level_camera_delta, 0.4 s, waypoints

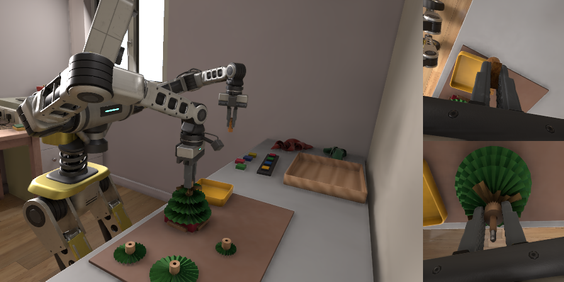R -41 333 748, 0 100 0, -28 0 -96, 23. L 95 211 1074, 0 100 0, 98 0 -19, 9. Base. Camera 471, 2 26 97, 100 -7 0

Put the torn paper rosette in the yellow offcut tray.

R503418506500500500497 L500500500500500500499
